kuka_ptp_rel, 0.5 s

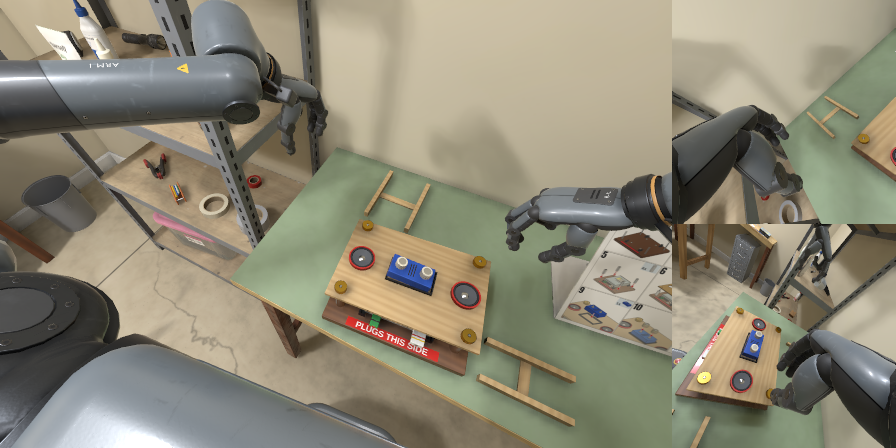R joints 21 70 -14 131 92 -72 -18, 465 -182 1090, -1 -1 -100, 35 94 -1, 27, tips 16 25 123, 25 69 125, 6 69 124, -13 40 66. L joints 54 95 -53 131 71 -54 45, 546 242 1136, 0 0 -100, -97 26 0, 57, tips 17 -10 124, 27 -84 125, 6 -84 125, -13 -40 66. Torso joints 746. Base. Camera 120 25 1492, 56 20 -80, 34 -94 0

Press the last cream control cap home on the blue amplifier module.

R: GRIP(27.8)
L: PTP_REL {A1 -3.26, A2 -11.29, A3 -4.68, A4 0.14, A5 -9.91, A6 2.68, A7 -4.24}
L: GRIP(41.5)
L: SET_thumb({thumb_x -0.1, thumb_y -7.1, thumb_z 0.0})
L: SET_index({index_x -0.8, index_y 8.3, index_z 0.1})
L: SET_middle({middle_x 0.0, middle_y 8.9, middle_z 0.0})
L: SET_ring({ring_x 0.2, ring_y -0.3, ring_z 1.5})
